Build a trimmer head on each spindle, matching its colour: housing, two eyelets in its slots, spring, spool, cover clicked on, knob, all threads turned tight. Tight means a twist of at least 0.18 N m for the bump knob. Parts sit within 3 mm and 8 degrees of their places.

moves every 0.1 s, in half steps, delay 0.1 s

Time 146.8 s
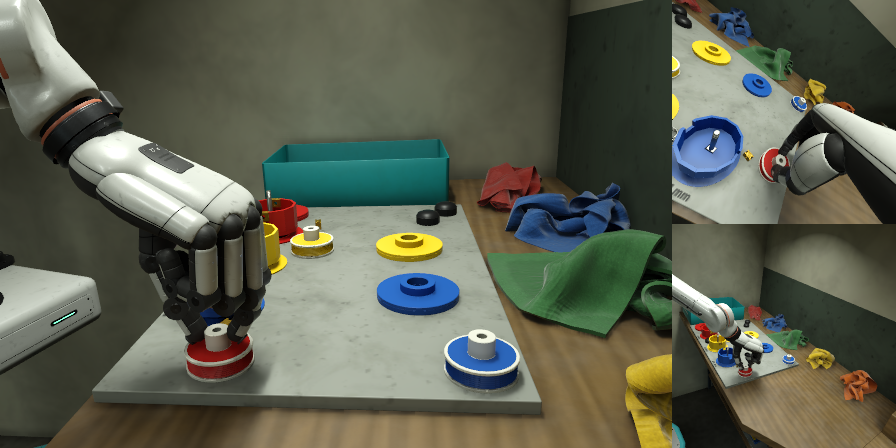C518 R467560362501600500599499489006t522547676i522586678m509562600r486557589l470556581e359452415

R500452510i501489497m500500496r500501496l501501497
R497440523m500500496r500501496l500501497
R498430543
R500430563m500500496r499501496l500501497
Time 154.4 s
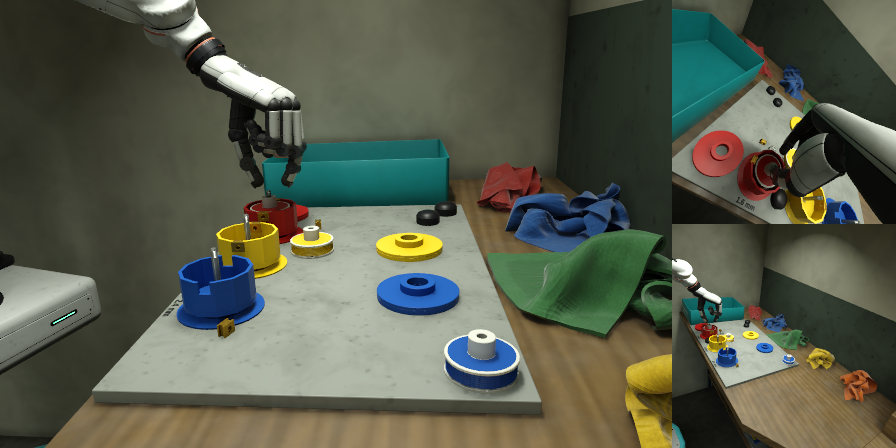C518 R472545460500600492599499488013t521543676i522591678m509562605r486557593l469555584e348451425

R553512528458508506500r500500501
R555526528457508507500i500496500m500500501r500500501l500500501
R548546523460506506500t500499500i500499499
R537558517468504505500t501504499i501494498m500500498r500500499l500500499
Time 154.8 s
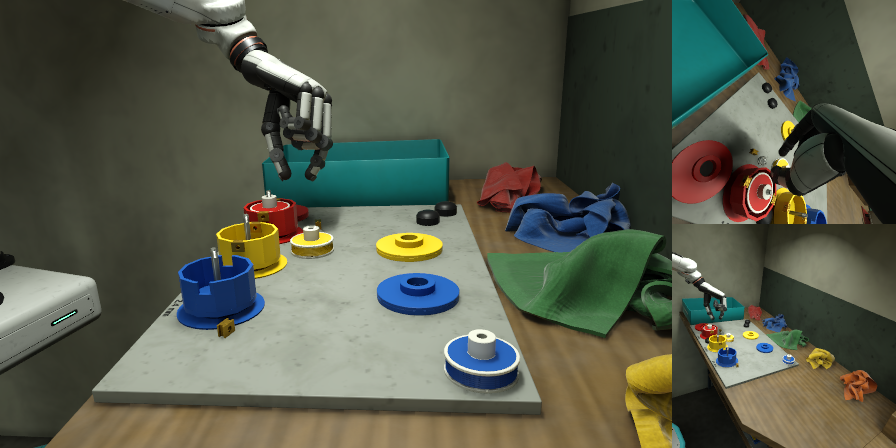C518 R483545464493593463598500482009t521544676i522587678m509562606r486557594l470555584e370455438

R522554509480502501500t500501500i500499500m500501500r500499500l501500500
R509538503492500499500t500501500m500500499r500500499
R500518500t500505499i500497499m500500498r500500498l500500498
R500508500t500511497i501490497m500500495r500500496l501500496
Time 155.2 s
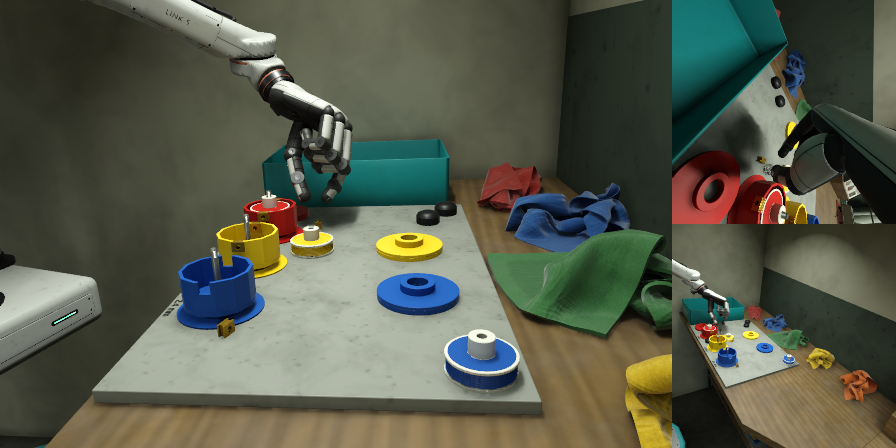C518 R489556466489585449598500480006t522546676i522585678m509562605r486557593l470555584e382461448

Rt500499500i500501500m500500501r500500501l500500501
R498500498500500500500t500499500i500500501m500500501r500500501l500500501
Rt500494502i499507502m500500504r500500503l500500503
Rt500501500i499500500m500500501r500501500l501500500
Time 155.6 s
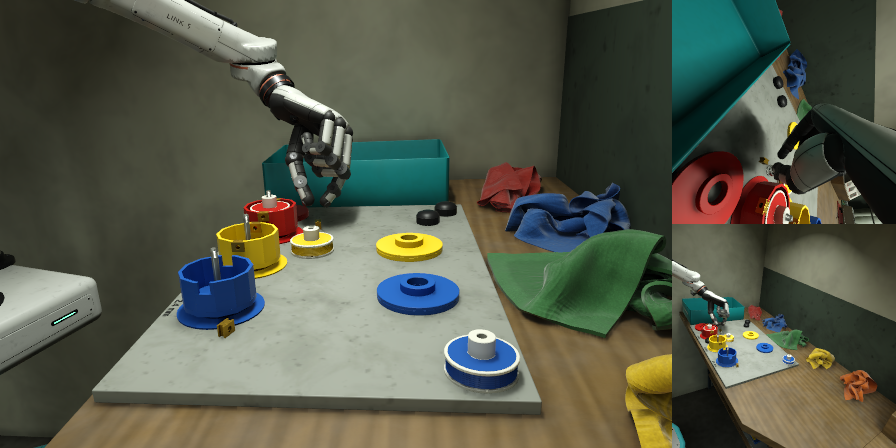C518 R489557466490585449598500480001t522549675i523582677m509562604r486557593l470555584e382461448

Rt500498501i499504501m500500501r500500501l501500501
hold
hold
Ri500501500
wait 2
R498504500
R498510500
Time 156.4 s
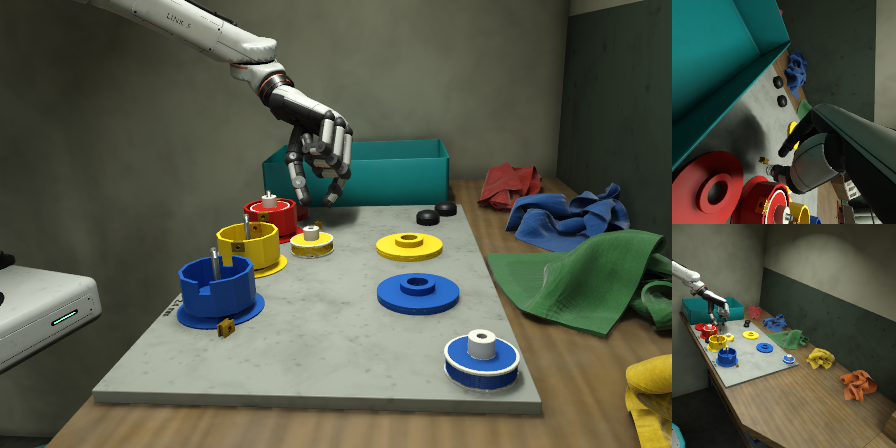C518 R489557466490585449598500480006t521547676i522586678m509562605r486557594l470555585e382461448

R498516498
R500522498500498500500
R500526500
R498524500
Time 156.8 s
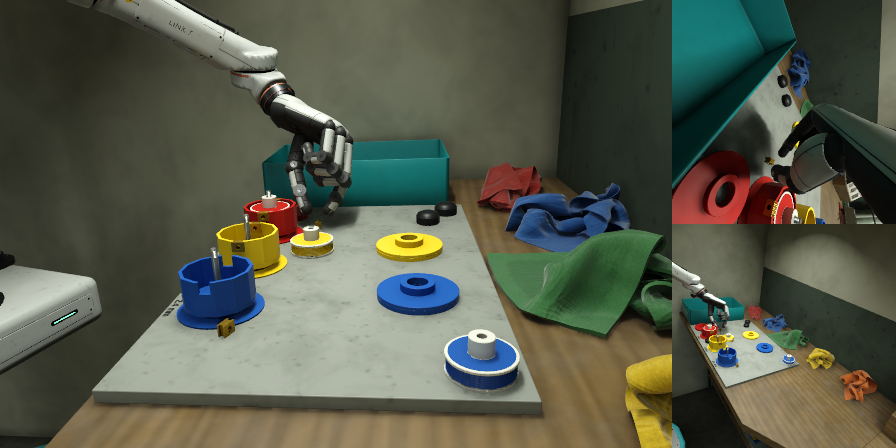C518 R489562466490585449598500481006t522547676i522586678m509562605r486557594l470555585e383462449

R498518498
R498512498t500502500i500498500
R498506498t500504500i500496500
Rt500504500i500496500
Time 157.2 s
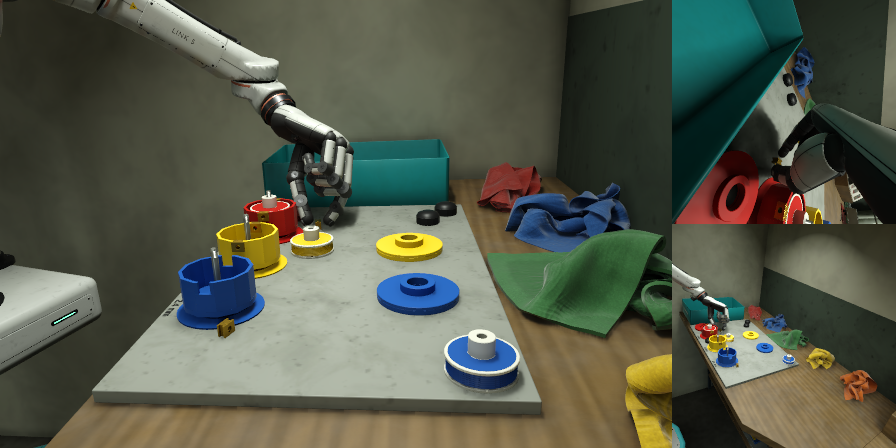C518 R489566466490585448598500481004t522548676i522585678m509562605r486557594l470555585e385463450

Rt500504500i501496500
Rt500504500i501496500
Ri501496500
Rt500501499i500498499
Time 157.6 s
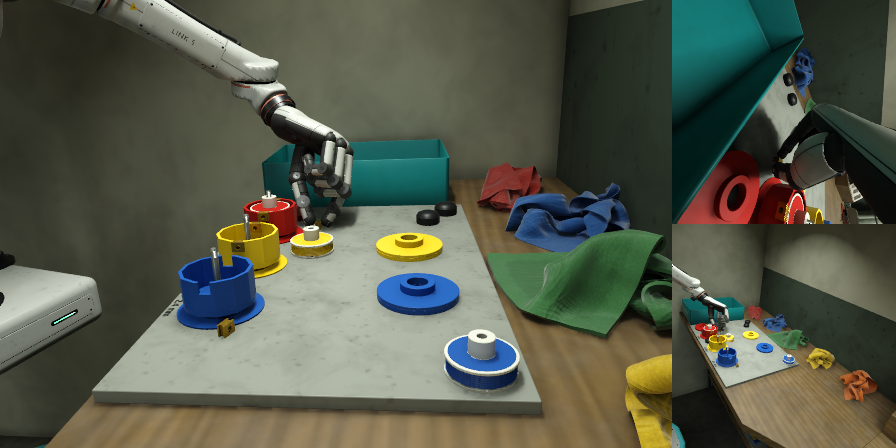C518 R489566466490585449598500481000t522552677i523581679m509562605r486557594l470555585e385463450

Rt500504498i500495498m500500497r500501497l500501498
R500500498t500505498i500495498m500499495r500500496l501500496
Rr500500496l501500496
Rt500505499m500500495r500500496l501501496
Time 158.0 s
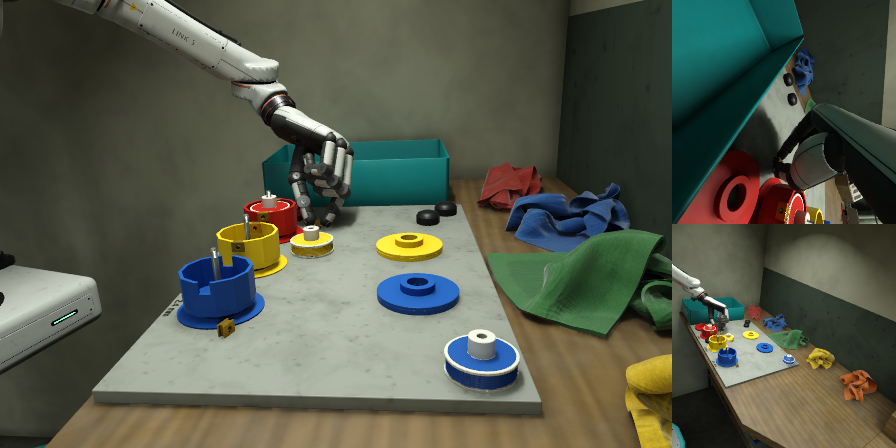C518 R489566466490585449598500481000t522552676i523579678m509562602r486557591l470556582e385463450

R498496500m500500495r500500496l501501496
R498486500r500500496
R498470498m500500496r500501496l500501497
R497452494500502500500m500500496r499501496l500501497
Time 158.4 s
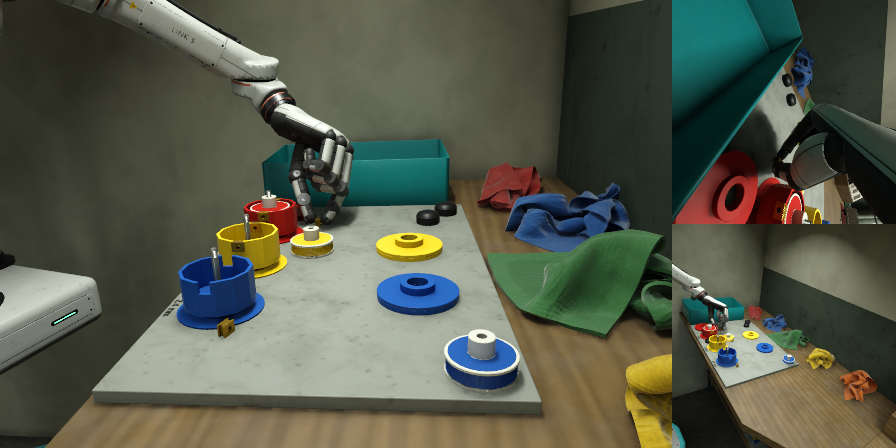C518 R489564466490585449598500481000t522552676i523580678m509562596r486557586l471557577e384463449

R496436486502508500500
R488434463504520499500m500501497r499502498l500501498
R480438436504532499500
R477448419506540499500
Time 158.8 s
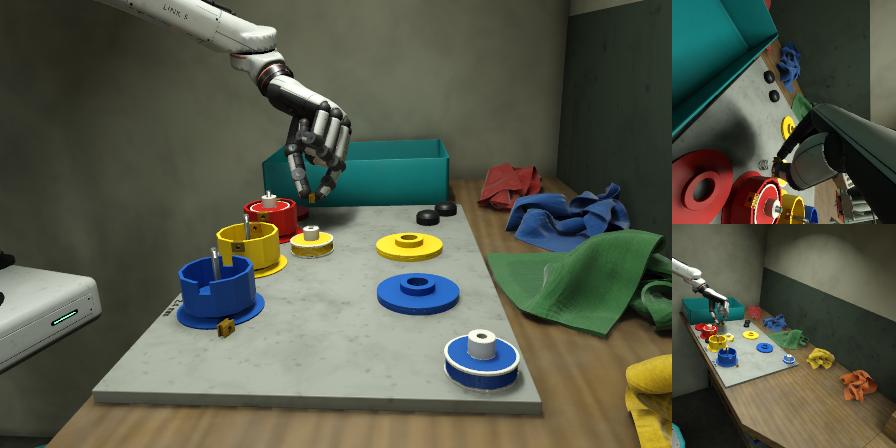C518 R487552461486586452596500471000t522552676i523580678m509563592r486558582l469558574e381460446

R474458413506544499500
R474468409506548499500
R471474405506550497500
R471480405504548497500
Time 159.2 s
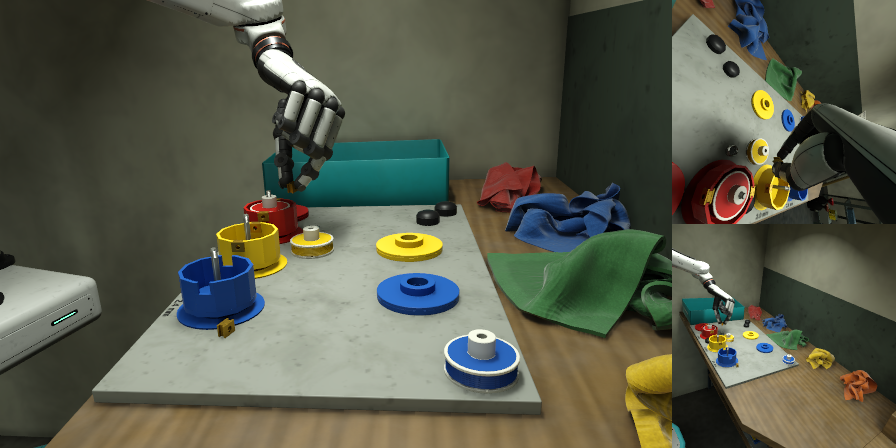C518 R481543443473589464580501441000t522552676i523580678m509563592r486559582l469559574e378458440

R471482403504548497500
R471486403503550495500
R469490404503550495500
R469494404503550495500
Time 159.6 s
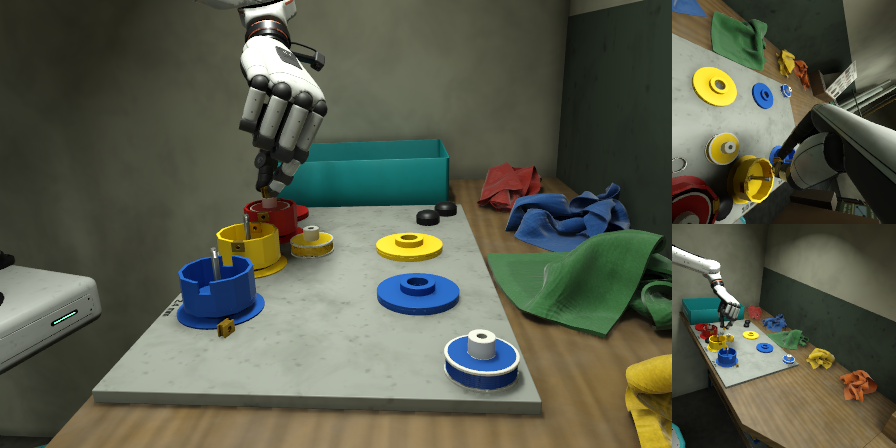C518 R474540423466592480554502416000t522552676i523580678m509563592r486559582l469559574e377456434

R469496402501550496500
R469500406501548496500
R467504404501550494500
R467510402499550494500
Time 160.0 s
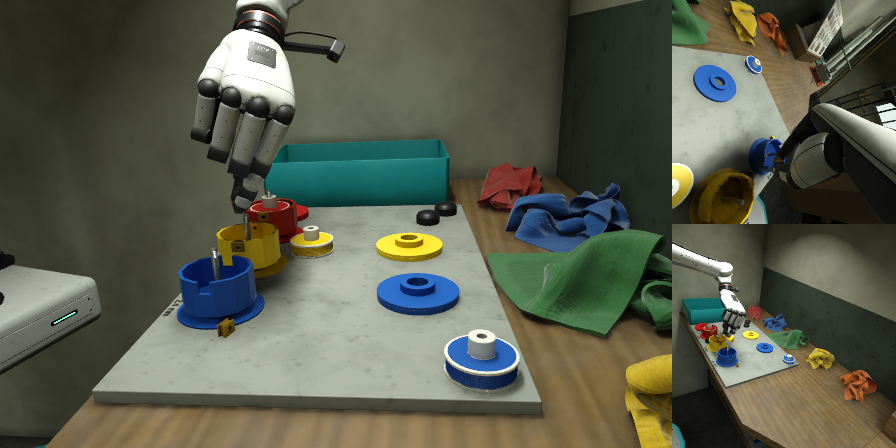C518 R468540403466594497519504402000t522552676i523580678m509563592r486559582l469559574e378456428

R468518408499546494500
R471526419497540494500
R476530435497532496500
R486530460498520498500
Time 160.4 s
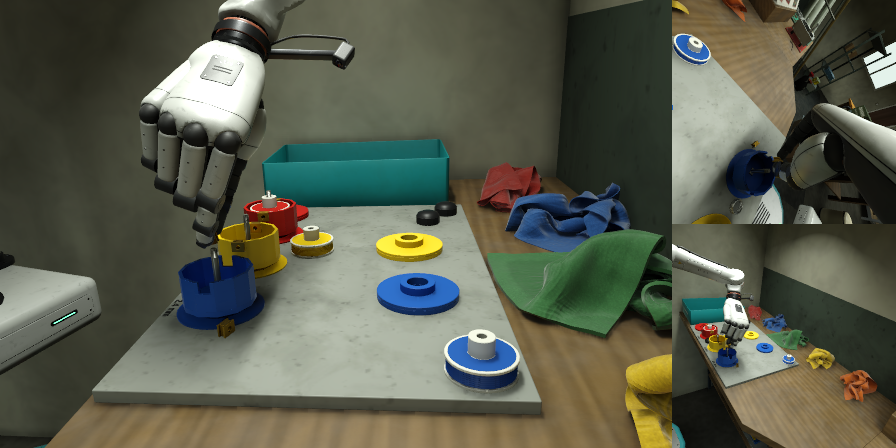C518 R462544386472596508486504401000t522553676i523580678m509563592r486559582l469559574e379457422

R491528479498510500500
R495516493498504500500
R497506496
hold
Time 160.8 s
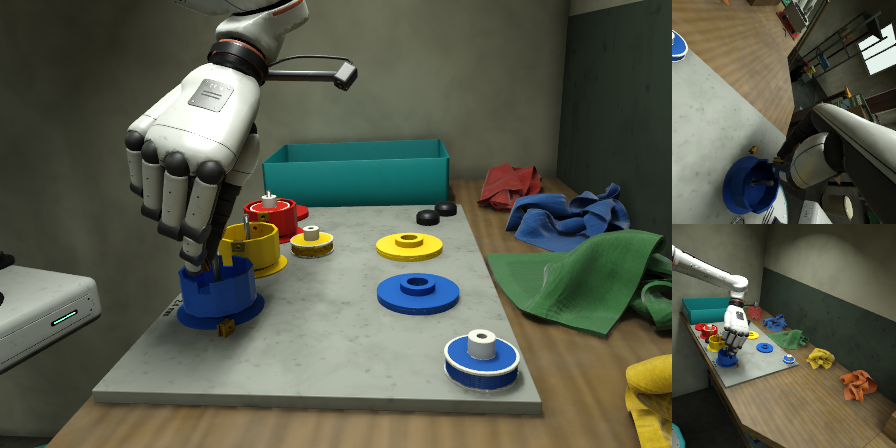C518 R460549382473596510479504402000t522553676i523580678m509563592r486559582l469559574e381458420

R498500500
hold
hold
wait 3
R498502500498500500500
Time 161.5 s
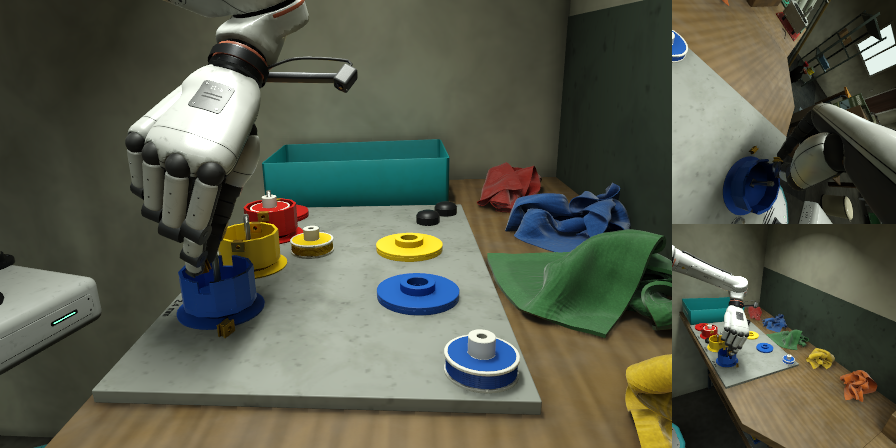C518 R460550382473596509479503402000t522553676i523580678m509563592r486559582l469559574e382458420

R496504503496502501500
R496506503
R498506500
R498506500
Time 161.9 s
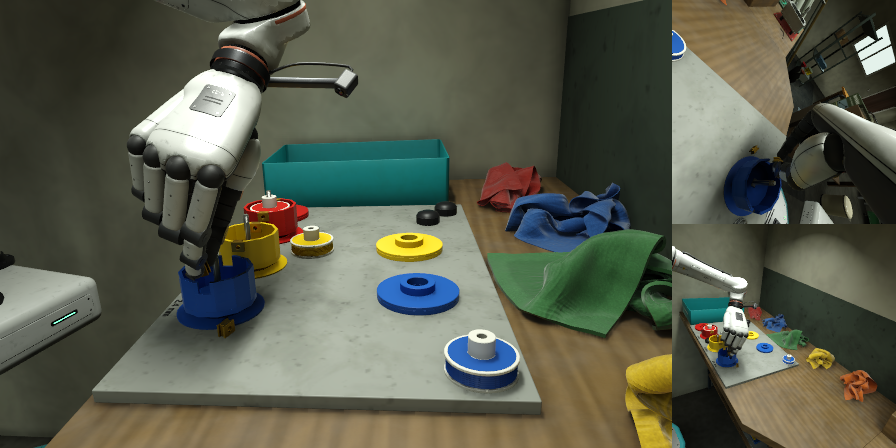C518 R460551382472596508478502402000t522553676i523580678m509563592r486559582l469559574e382458421

R498506500
R498506500
R498504498
R496502499
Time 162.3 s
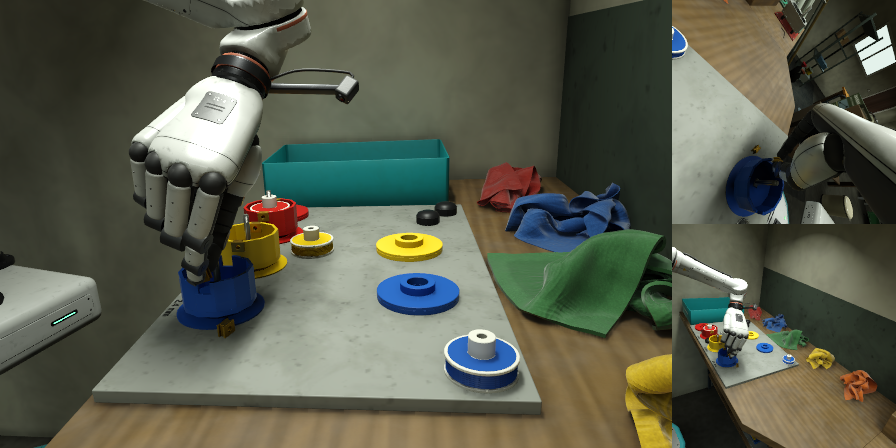C518 R460553382472596508478502402000t522553676i523580678m509563592r486559582l469559574e383458421

hold
R496498501
R496500501501500504500
R500502500502500514500
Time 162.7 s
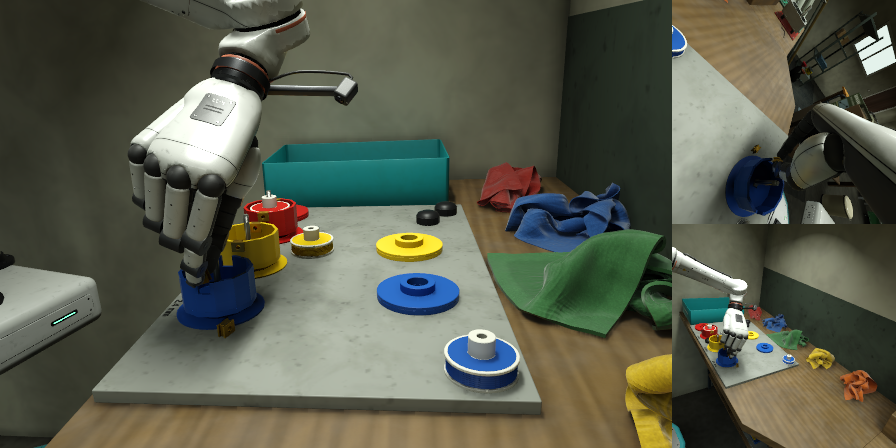C518 R460553382471595508478502402000t522553676i523580678m509563592r486559582l469559574e383458421

R506504499504500524500
R510506496502500528500
R510506496502498526500
R508506499503498520500
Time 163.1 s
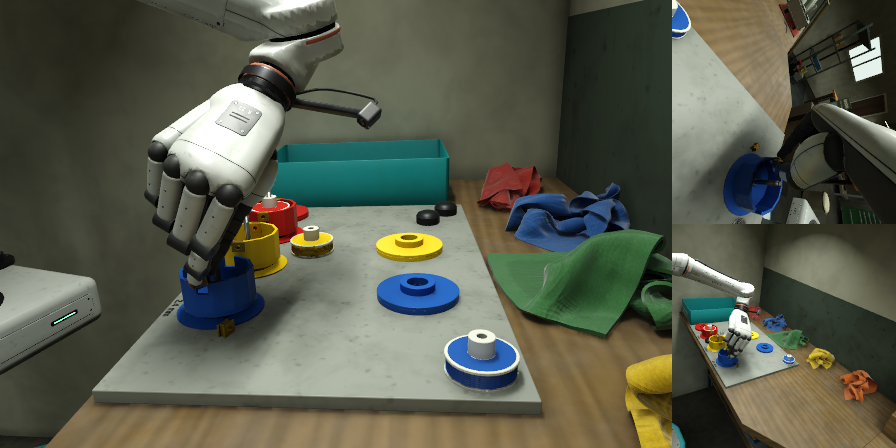C518 R461554382456589510478500402000t522553676i523580678m509563592r486559582l469559574e392463420

R504504499502500512500
R500500500501500506500
R498498498
hold
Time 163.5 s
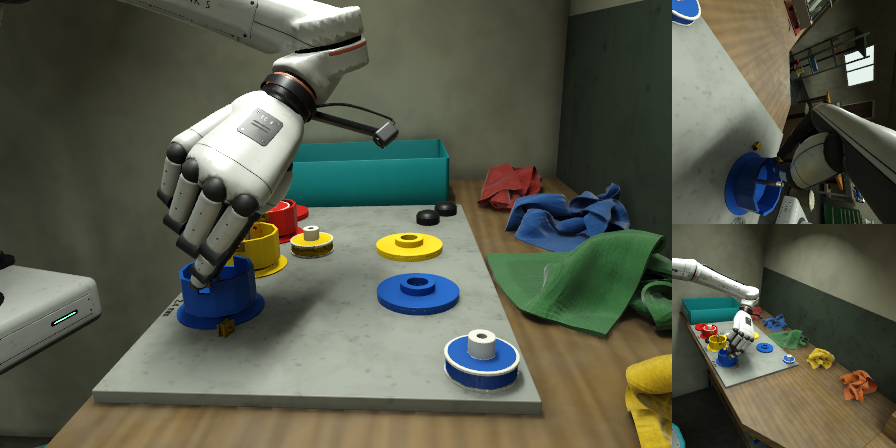C518 R462554382449585510479499402000t522553676i523580678m509563592r486559582l469559574e399467419

hold
hold
R498502500
R498504500
R498506500
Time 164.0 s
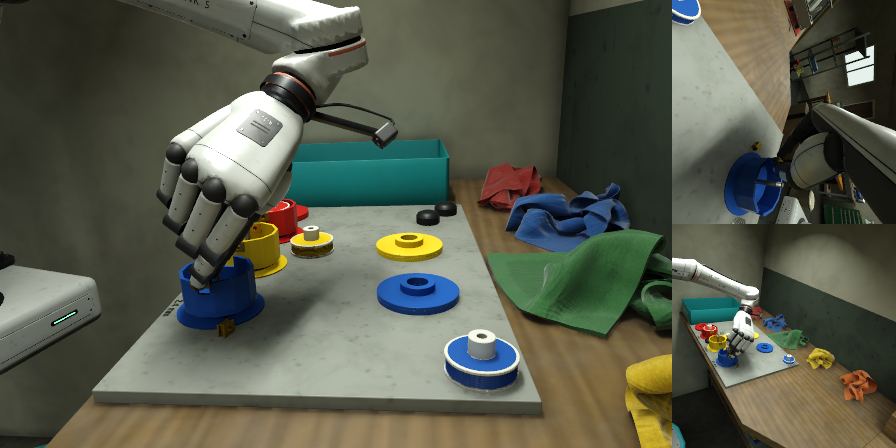C518 R461554382449585510479499402000t522553676i523580678m509563592r486559582l469559574e399467419

R498506500
R498506498
R498504498
hold
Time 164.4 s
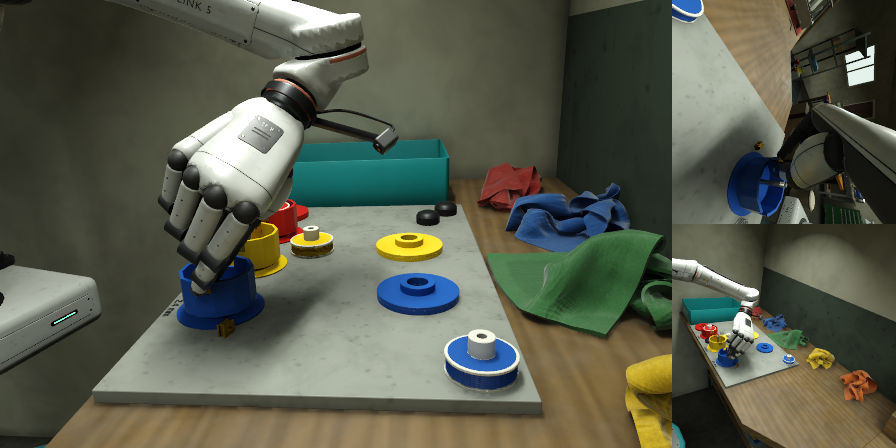C518 R461556382449585510479499402000t522553676i523580678m509563592r486559582l469559574e399468419

R498500500
hold
hold
hold
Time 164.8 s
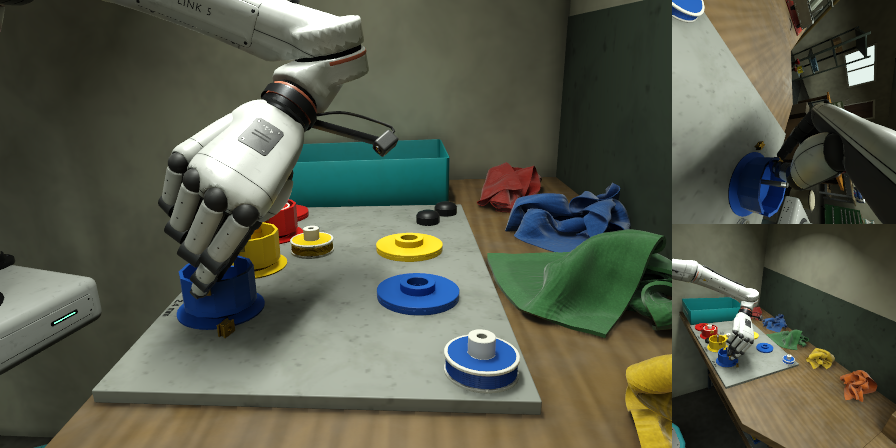C518 R461556382449585510479499402000t522553676i523580678m509563592r486559582l469559574e399468419

Rt500502499i500497499
Rt501500500i500499500
Rt500499500i500501500
Rt500498500i500502500
Rt500498500i500503500
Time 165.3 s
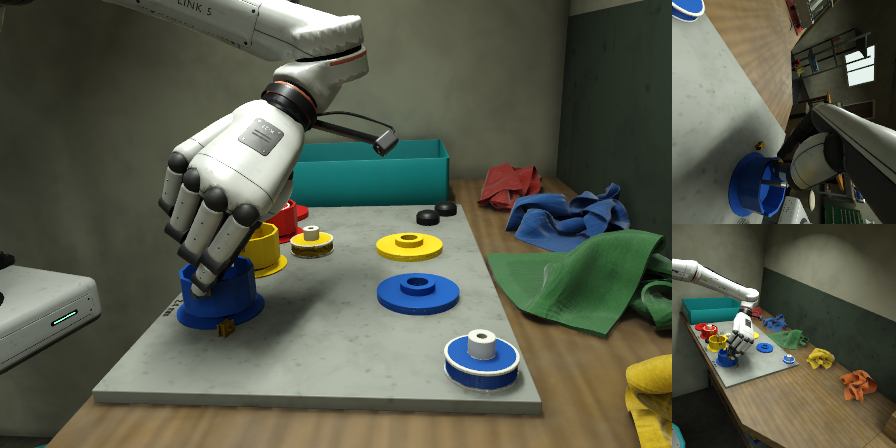C518 R462557382449585510479499402000t522551676i523581678m509563592r486559582l469559574e400468419

Rt500497500i499503500
Rt500498500i499503500m500500501r500500501l500500501
R498496498i499503500m500497505r500499503l500498505
R498494498t500499500m500497506l500499505
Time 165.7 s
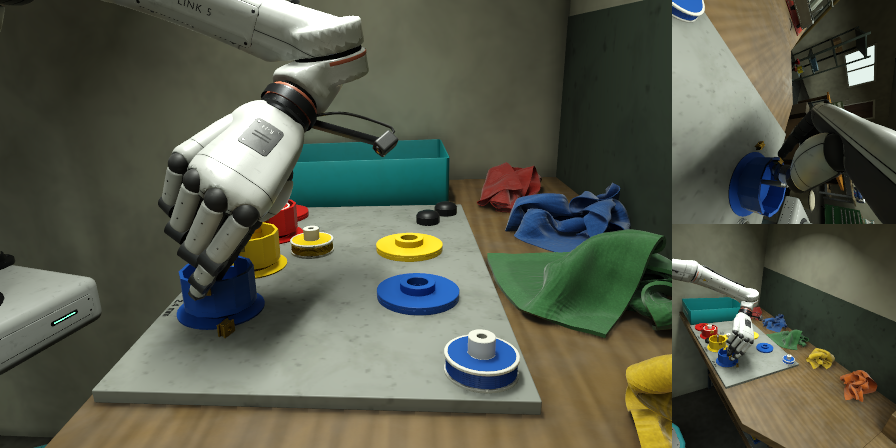C518 R461557382449585510479499402003t521548676i522584678m509563592r486559583l469558575e399468419

R498484498m500497506r501496505l500500505
R498472500500498498500m500500503r500497505l500501504
R498460500499488492500m500500503l501500502
R496454499498476484500m499500503r500500503l501500502
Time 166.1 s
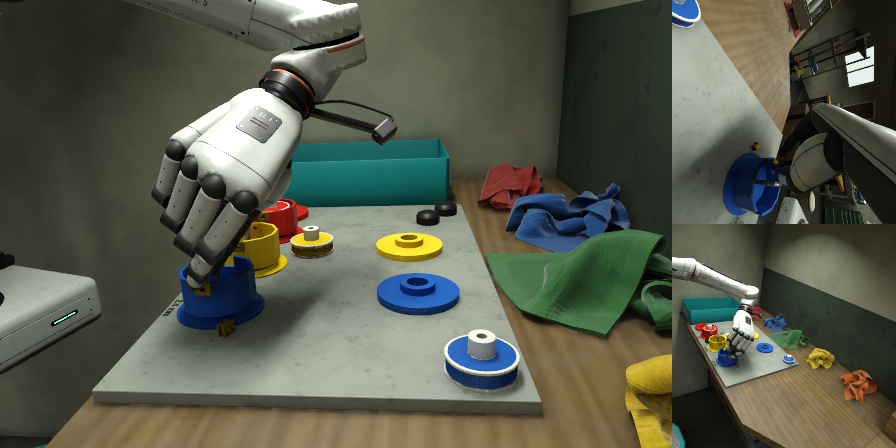C518 R462551381451587508482499402004t521548676i522586678m510560599r486555589l469558581e396465420

R495462497498462476500m499500503r500501502l501499501
R497478494499454468500m500500503r500501502l500499502
R497488494502450463500i501500500m499501503r500501502
R495492495506450463500r500501502l500499501
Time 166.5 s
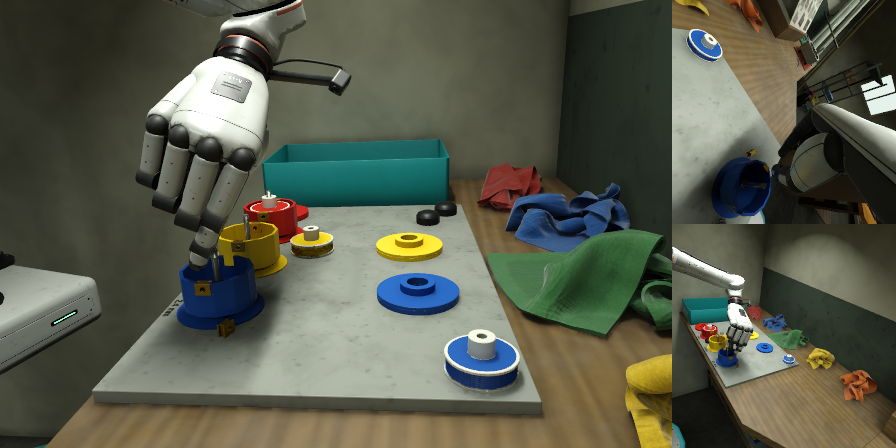C518 R463547380469595495515499401004t521548676i522586678m509560603r486556592l469557583e374455422

R495494495511450464500m499502502l501499501
R495498493513450466500
R496500490515450467500m500501501
R496502490517454469500
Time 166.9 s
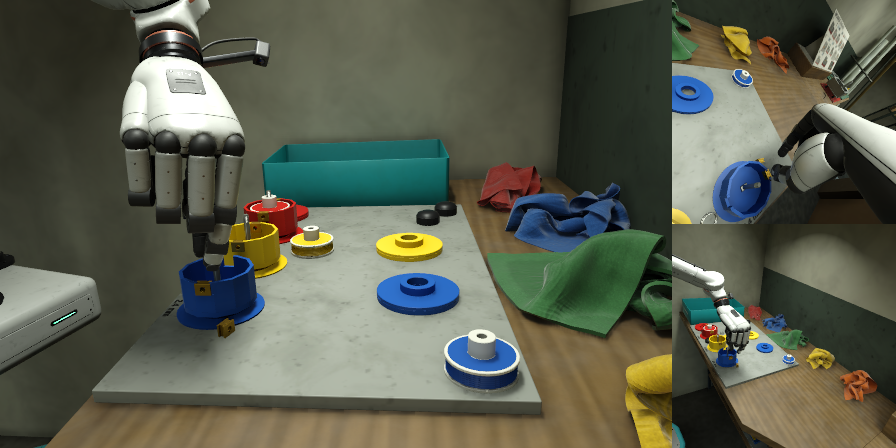C518 R464547379495600497551500414004t521548676i523586678m508562605r486557593l470556584e349451424

R496502490516460473500
R496502490515466479500
R498500490514474484500
R500502490512478486500
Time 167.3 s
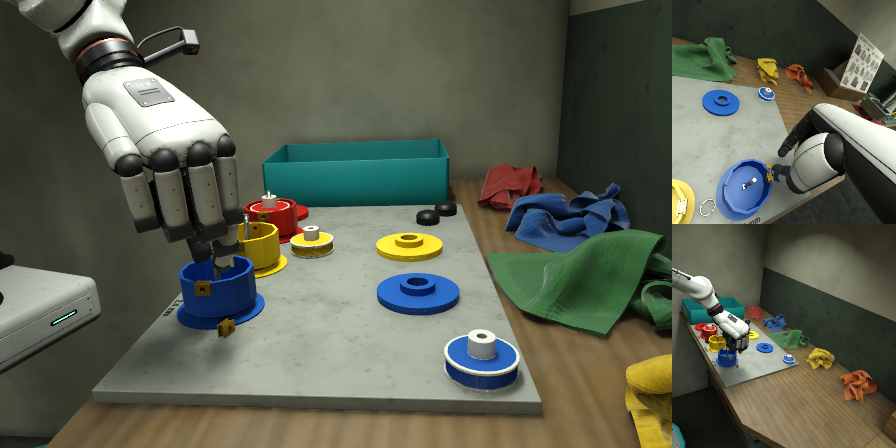C518 R464547378508599508570500429004t521548676i523586678m508562605r486557593l470556584e341451426

R499502492510480488500
R499504492511480490500
R499504492511482490500
R501504492511482492500
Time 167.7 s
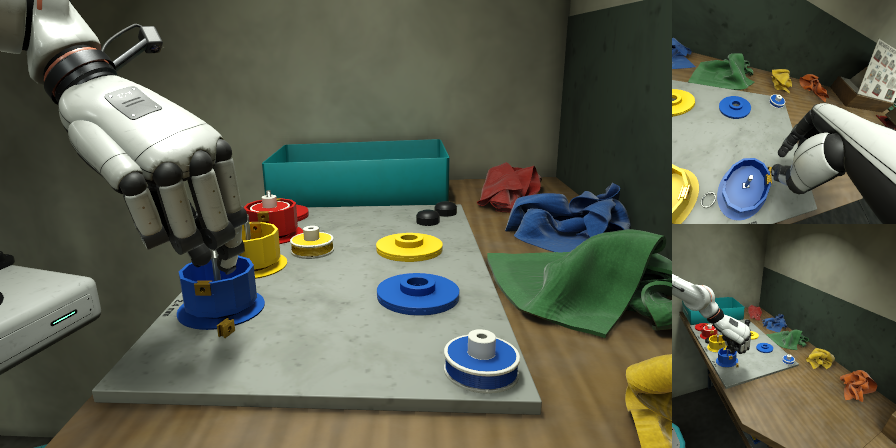C518 R465548377513598517580499441004t521548676i523586678m508562605r486557593l470556584e341451428

R499504492513480492500i499500500m501500500
R501506492515480492500
R501508492517476491500
R503512491519470491500
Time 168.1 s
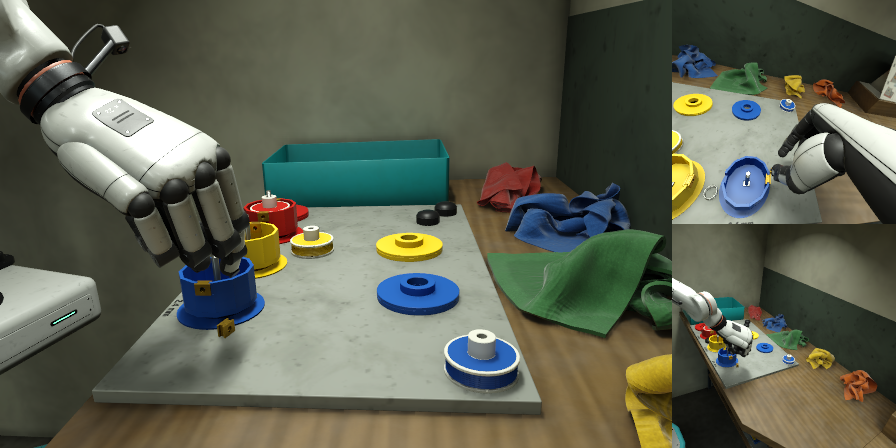C518 R465549376515595528588500453005t521548676i522586678m509562605r486557593l470556584e345451426

R504516489523466490500
R504520489525464490500
R503526491519474493500
R501530496510486498500
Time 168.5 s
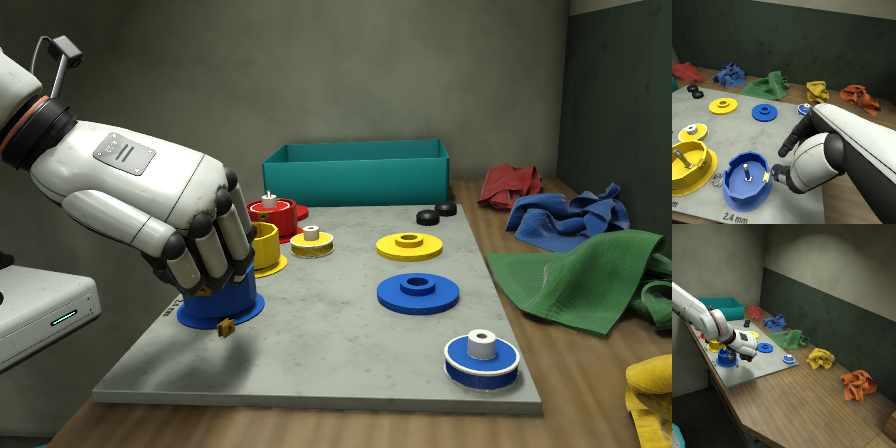C518 R466553375511587547598499479005t521548676i522586678m509562605r486557593l470556584e360453411

R500524500504494499500
R498514500
hold
hold
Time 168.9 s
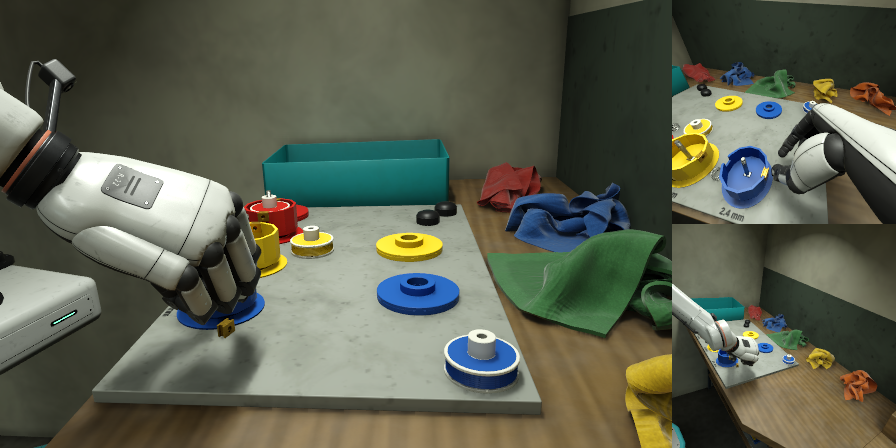C518 R466557375510587549598499481005t521548676i522586678m509562605r486557593l470556584e363453409

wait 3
R498500502
hold
hold
R498498500
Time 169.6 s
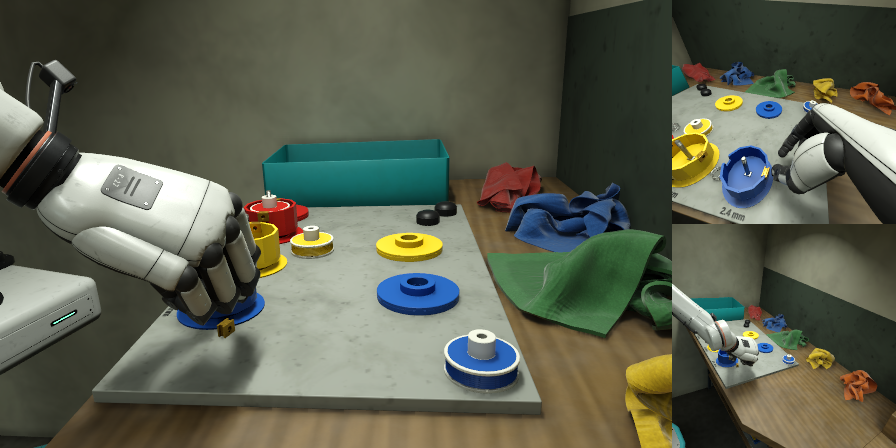C518 R466557375510587549598499481005t521548676i522586678m509562605r486557593l470556584e363453409

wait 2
R498504500
R498510500
R498518500
R498522498
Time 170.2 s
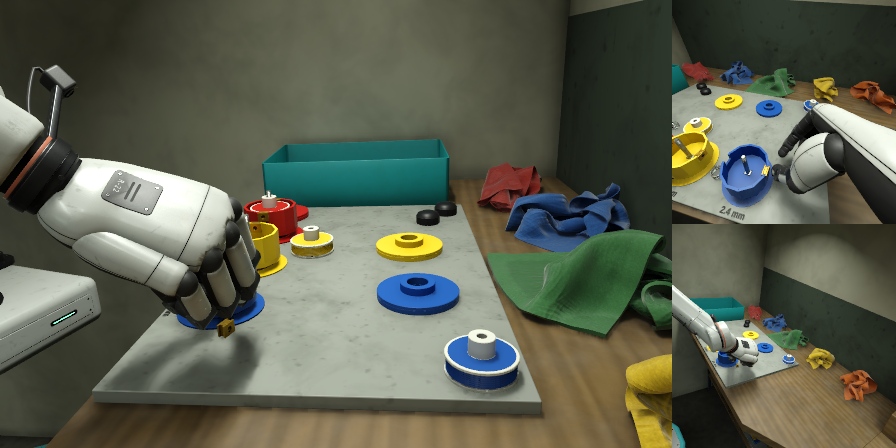C518 R466559375510587549598499481005t521548676i522586678m509562605r486557593l470556584e363454408

R498524498
R500522500
R500520502
R498514500t500501500i500497500
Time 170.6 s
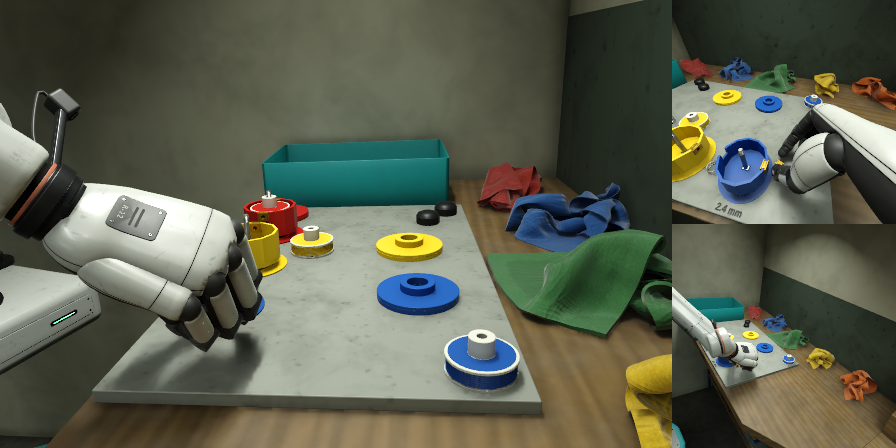C518 R466564375510587549598499481005t521548676i522586678m509562605r486557593l470556584e365454406

R498506500500500500500t500504500i500495500
Ri500495500
Ri501495500
Rt500503500i501494500
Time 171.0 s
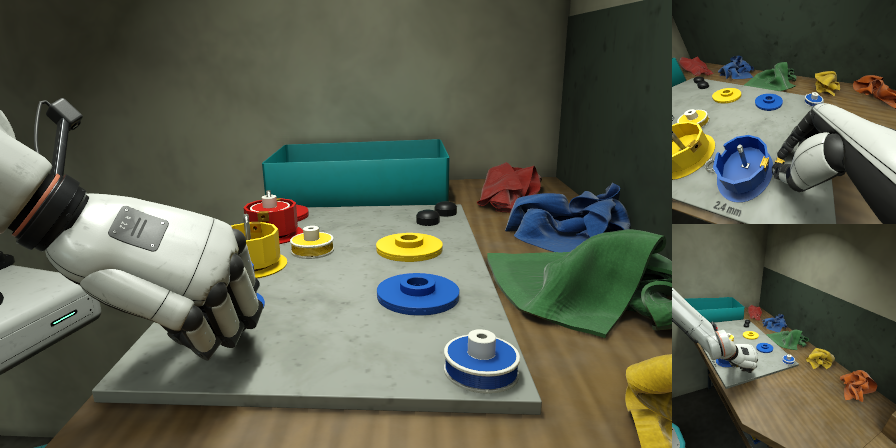C518 R466566375510586549598499481000t521551676i522581678m509562605r486557593l470556584e366455405

Rt500500501i500498500
R498500500t500502499i500497498m500500499
Rt501506498i501494497m500500496r500500496l500500496
Ri501495498m500499495l501500496
